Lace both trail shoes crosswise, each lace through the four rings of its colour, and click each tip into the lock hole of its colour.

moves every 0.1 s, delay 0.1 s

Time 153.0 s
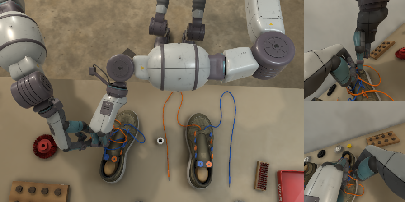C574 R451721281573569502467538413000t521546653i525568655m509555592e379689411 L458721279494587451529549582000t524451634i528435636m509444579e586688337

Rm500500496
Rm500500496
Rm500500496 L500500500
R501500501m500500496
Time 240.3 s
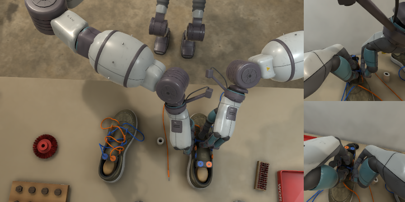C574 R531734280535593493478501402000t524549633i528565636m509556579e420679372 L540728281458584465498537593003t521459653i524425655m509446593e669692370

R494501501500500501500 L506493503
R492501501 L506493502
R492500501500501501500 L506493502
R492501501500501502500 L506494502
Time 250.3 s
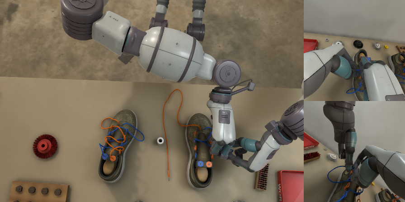C574 R549721271487587452498451413000t524548633i529564636m509556579e449668362 L557721271435571526496462593000t522454654i524431656m509446593e667688369

Lt501483495m500500496
Lm500500496
Lm500500496
Lm500500496
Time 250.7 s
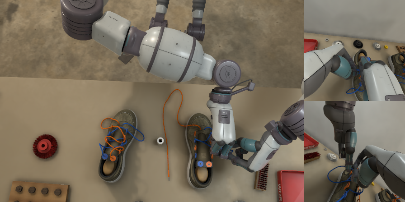C574 R549721271487587452498451413000t524548633i529564636m509556579e449668362 L556721271435571526496462593000t521452653i525432656m509446588e667687369

hold
Rt502505497i500496498 Lm500500496
Rt501500500i500499500
Rt500499500i500501500 Lm500500496
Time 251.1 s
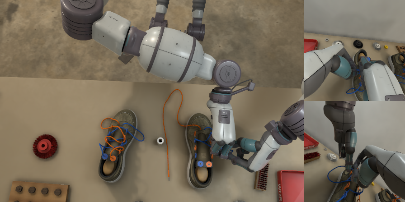C574 R549721271487587452498451413000t524548633i529564636m509556579e449668362 L556721271435571526496462593000t521452653i525432656m509446584e667687369

Rt500499500
Rt500499500i500502500 Lm500499498
Rt500497500i499506500m500499505
Rt500493501i499509500m500498509
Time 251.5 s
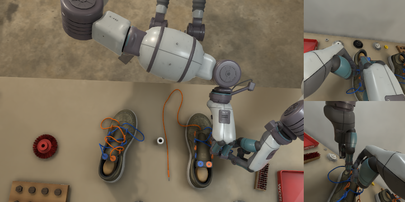C574 R549721271487587452498451413000t525547633i529566636m509556579e449668362 L556721271435571526496462593000t521452653i525432656m509446579e667687369

Rt499492500i498508500m500498509
Rt500495500m500500508
Rt500499500m500501506
Rt500502500
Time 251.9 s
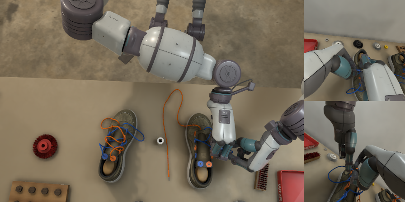C574 R549721271487587452498451413004t524540634i527575636m509554588e449668362 L556721271435571526496462593000t521452653i525432656m509445579e667687369

hold
R499499500
R498498501
R495496503 L500502500
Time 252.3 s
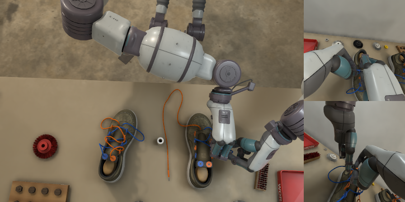C574 R549721271487587452498451413003t524541634i527575636m509555592e449668362 L556721271435571526496462593000t521452653i525432656m509445579e667687369

R492496505500499499500 L501504500
R488499506500498499500 L502508501500499501500
R485503507500498499500 L502514502500499503500
R487505507500498498500 L502517502501499503500
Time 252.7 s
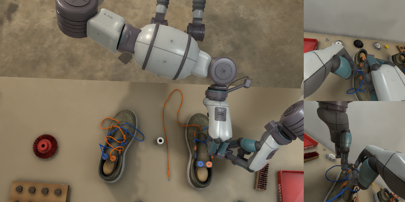C574 R546720273488587451499451413003t524541634i527575636m509555592e444668364 L557723271435571526495462593000t521452653i525432656m509445579e668688369

R491506504 L502516501501499503500
R495506501500499499500 L500511500e503501503
R499504500 L500508500e501500501
R500502500 L499503500
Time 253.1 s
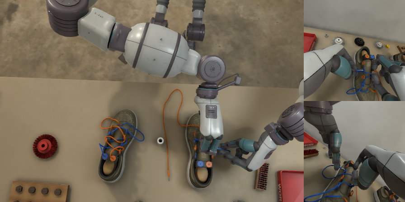C574 R541722275491587451500451413003t524541634i527575636m509555592e438669365 L557729272432568526496461592000t521452653i525432656m509445579e670691371

hold
hold
L500500500
hold
R497497501501499499500 L502498500499499500500
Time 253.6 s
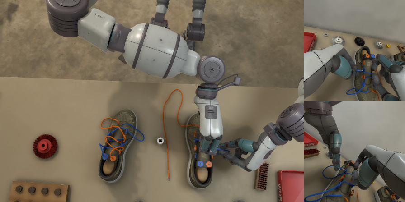C574 R541723275492587451500451413003t524541634i527575636m509555592e438670365 L557730272431568525496461592000t521452653i525432656m509445579e669692371

R491491503502499497500 L504492501497499500500
R483482506503499494500 L508483502494498500500
R475474510504498490500 L512475502492496501500
R469469512505497488500 L515471502490496501500
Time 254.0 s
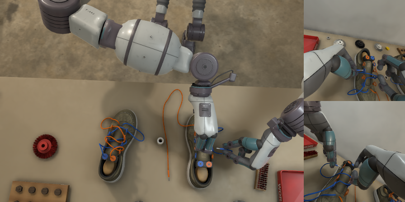C574 R537717277498589454499454411003t524541634i527575636m509555592e432669368 L560725272431569519494467594000t521452653i525432656m509445579e672691373

R467468512506496487500e455494528 L515469502489496501500e515493517
R469470511506497488500 L514468502490496501500e515491519
R471472510506497489500 L514467504491496502500
R479478508504498491500 L511462506493497505500
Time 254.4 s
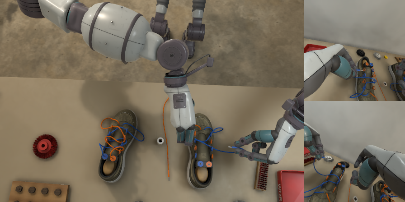C574 R524704282516591461495461408003t524541634i527575636m509555592e414666379 L566711272429570504488482598000t521452653i525432656m509445579e678688381

R487489504503499495500 L507459509497498508500
R495495501502499498500 L502453511499499510500e508493510
L502451512500499511500e507492510
L502452515500500511500e507495511
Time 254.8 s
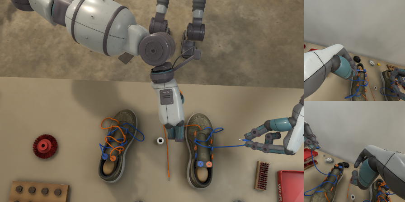C574 R519699284523591465494465406003t524541634i527575636m509555592e406666385 L568695275422563498486486598000t521452653i525432656m509445579e683686387

L504458519500500511500e509497514
L510473526501500509500
L517490534501500506500
L522508532500501502500
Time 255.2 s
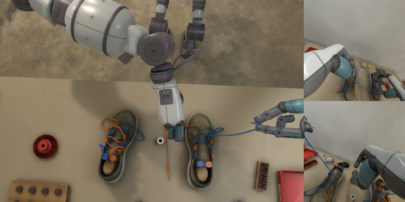C574 R519699284523591465494466406003t524541634i527575636m509555592e406666385 L570677284414550498488483598000t521452653i525432656m509445579e687685393

L524522523500501498500
L523533508500501493500
L521542494500501489500
L519546486500501487500e501502499
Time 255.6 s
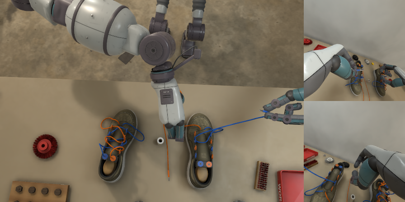C574 R519699285523591465494465406003t524541634i527575636m509555592e406667385 L581687293416554498488484598000t521452653i525432656m509445579e694690406

L517546484500500486500
L508542483500500487500
L494539481500500489500
L479534478500500491500
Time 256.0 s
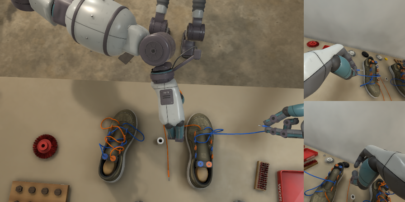C574 R519699284523591465494465406003t524541634i527575636m509555592e406666385 L587707286428569499486487598000t521452653i525432656m509445579e693691404

R501502499 L468530477500500493500e480498465
R505506497499501502500 L466524479501500496500e480495468
R512512496497501505500 L471518484503500498500
R520515494496502507500 L479514489506501500500
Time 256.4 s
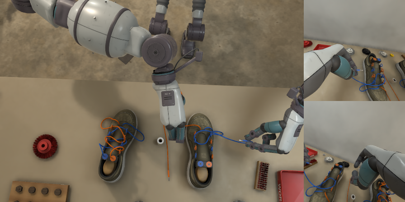C574 R521701283521591464494464407003t524541634i527575636m509555592e408667384 L574719277434575500485487598000t521452653i525432656m509445579e686691390

R523523493496503509500 L484513492508502502500
R525523491495502510500 L485510492508502503500
R525525491495502510500 L485510493508501502500
R525524492495503510500 L484509493508501502500
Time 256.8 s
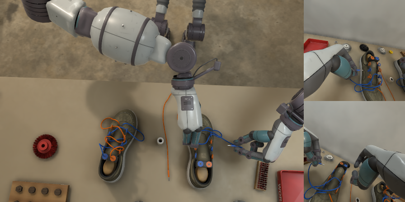C574 R530710280508590458497458409003t524541634i527575636m509555592e418667376 L567724274432572511488475596000t521452653i525432656m509445579e679691381

R525524492495503510500 L485509493509502503500
R522521492496502509500 L487510494508502503500
R517518493497501507500 L487509496505501502500
R511512496498501504500 L488506498503500501500
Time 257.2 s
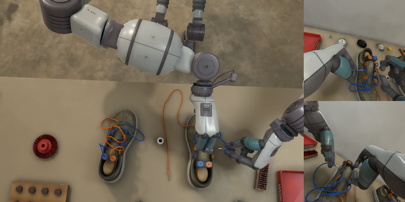C574 R539720276494588452500452412003t524541634i527575636m509555592e433669367 L560728271430568521492463593000t521452653i525432656m509445579e673692374

R505506498 L491504500
R501502499 L496502500
R500501500
hold
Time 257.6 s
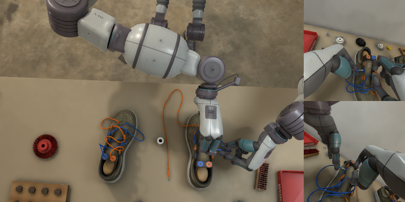C574 R541723275491587451500451413003t524541634i527575636m509555592e438670365 L557730271429567522492461592000t521452653i525432656m509445579e670693372

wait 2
R501501500499500500500 L499500500500501499500
R501503499499501500500 L498499500e497495497
R502505498499501500500e507499498 L495498500501501499500
R503507497499501500500e505499497 L493497500501501499500
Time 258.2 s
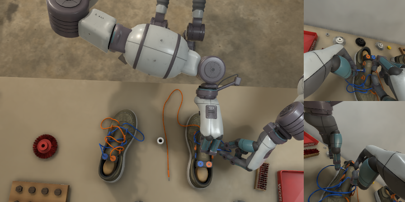C574 R542723275491586451500450413003t524541634i527575636m509555592e438670365 L557730271430568523493461592000t521452653i525432656m509445579e670692371

R503506497499501500500e507502497 L491497501
R502507497e505505497 L491498501
R502507496 L492498501
R503507496 L493498500
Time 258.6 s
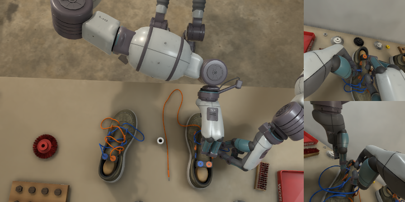C574 R543726273490586450499449414003t524541634i527575636m509555592e441671364 L553729272431568524493460592000t521452653i525432656m509445579e668691369

R503506497 L495499500
R502504498
hold
hold
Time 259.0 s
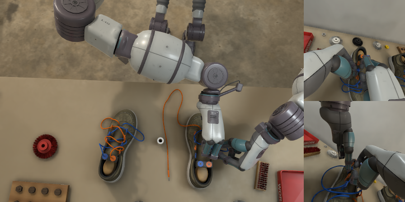C574 R544729272490586450499449414003t524541634i527575636m509555592e442673363 L551728272431568524493460592000t521452653i525432656m509445579e667691368

hold
Rt500503500i500496500
Rt500505500i501494500 L500500500
hold
Rt500504500i501494500
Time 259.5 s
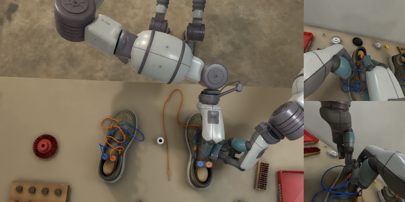C574 R544729272490586450499449414000t524545634i527571636m509555592e442673363 L551728272431568524493460592000t521452653i525432656m509445579e667691368

Rt500504500i501495500
Ri500495499
Rt500504500i500495499
Rt500501499i500498499
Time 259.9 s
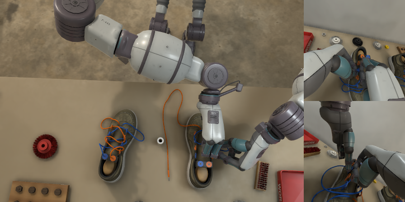C574 R544729272490586450499449414000t524548634i528566636m509555592e442673363 L551728272431568524493460592000t521452653i525432656m509445579e667691368

Rt501502498i501497498m500500498
Rt501504497i501495497m500500496
hold
Rm500500497
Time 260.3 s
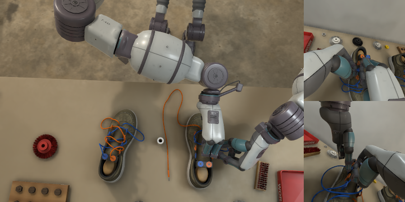C574 R544729272490586450499449414000t524548633i528565636m509555590e442673363 L551728272431568524493460592000t521452653i525432656m509445579e667691368

Rt500505498m500500497
Lt502485495i502516494m500499500
Rt501506497i501494496m500500497 Lt502491497i502510496m500500503
Lt501500499i500500499m500500507
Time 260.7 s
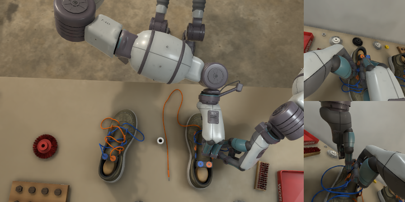C574 R544729272491586450499449414000t524548633i528565636m509555587e442673363 L551728272431568524493460592000t521452653i525432656m509445579e667691368

Rt501507497i501493496m500500497 Lt501506500i499494500m500501513
Lt501507500i499493500
Rt501508496i502492495m500500497 Lt501507500i499493499
Lt500503500i500497500m500500502
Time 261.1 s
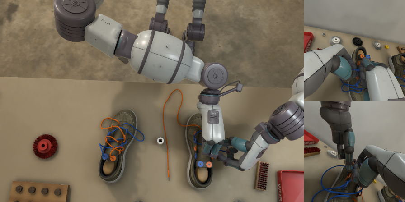C574 R544729272491586450499449414000t524549633i528565636m509555583e442673363 L551728272431568524493460592001t521457653i524426655m509446591e667691368

Rt501509495i502491494m500501497 Lm500500501
Li500501500
L502499499i500501500
L505497499
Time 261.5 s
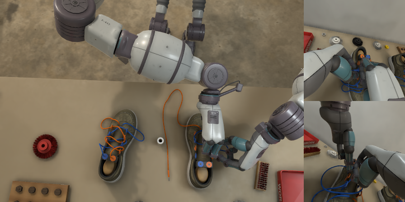C574 R544729272490586450499449414000t524549633i528565636m509556580e442673363 L551728272431568524493460592004t521459653i524425655m509446593e667691368

L508496498
R499499500500500501500 L510495498
R497498500500500502500m500500499 L510495498
R495497500501499503500 L509495498
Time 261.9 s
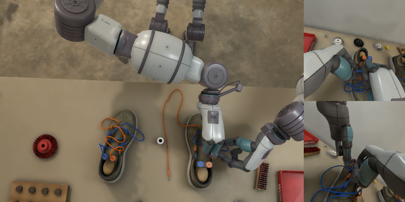C574 R544729272490586450499449414000t524549633i528565636m509556580e442673363 L554727271431568524493460592004t521459653i524425655m509446593e668691369

R494496500501499504500 L508495498
R493496500501499504500 L508496498
R493497501501499504500 L508496498
R494497500501499503500 L508497498
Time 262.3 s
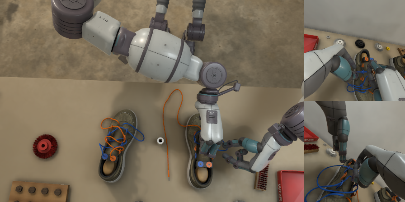C574 R541727272486586450503450413000t524549633i528565636m509556579e441670364 L558724270431568524493460592004t521459653i524425655m509446593e669691370

R496497500501500502500 L506497499
R497497500501500502500 L504498499
hold
hold
